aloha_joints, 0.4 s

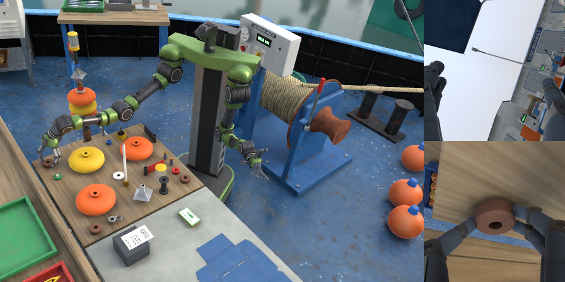R joints 19 63 44 -26 -68 -109, 838 -500 823, 42 8 -91, -17 99 0, 44, tips 0 -31 144, 12 31 147, -12 30 146. L joints 44 -20 141 1 -35 -1, 402 523 953, 59 55 59, 43 40 -81, 126, tips 0 75 145, 12 -74 147, -12 -74 147. Torso joints 361. Base. Camera 1805 745 2178, -73 -27 -63, -42 90 10
[0.765, -0.357, 2.462, 0.022, -0.606, -0.019, 1.00, 0.000, 0.075, 0.145, 0.012, -0.074, 0.147, -0.012, -0.074, 0.147, 0.334, 1.092, 0.774, -0.447, -1.195, -1.895, 0.35, 0.000, -0.031, 0.144, 0.012, 0.031, 0.147, -0.012, 0.030, 0.146, 0.361, 0.000, 0.000, 0.000]

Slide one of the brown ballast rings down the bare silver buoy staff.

[0.766, -0.358, 2.462, 0.024, -0.605, -0.019, 1.00, 0.000, 0.075, 0.145, 0.012, -0.074, 0.147, -0.012, -0.074, 0.147, 0.334, 1.148, 0.820, -0.433, -1.285, -1.939, 0.23, 0.000, 0.005, 0.129, 0.012, 0.001, 0.137, -0.012, 0.001, 0.136, 0.361, 0.000, 0.000, 0.000]
